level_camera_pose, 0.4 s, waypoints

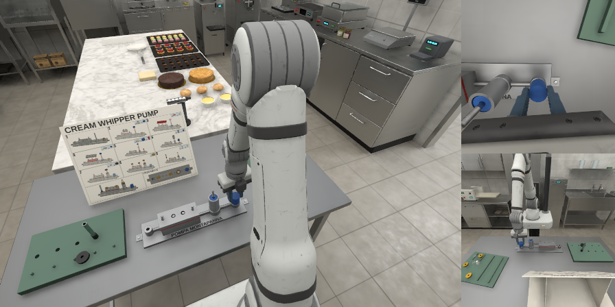R 17 654 477, 0 100 0, 89 0 46, 32. Base. Camera 715, 0 68 73, 100 0 0
R504663369500600500589500546032 B500500500

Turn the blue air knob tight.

R504663369500600500546500589042
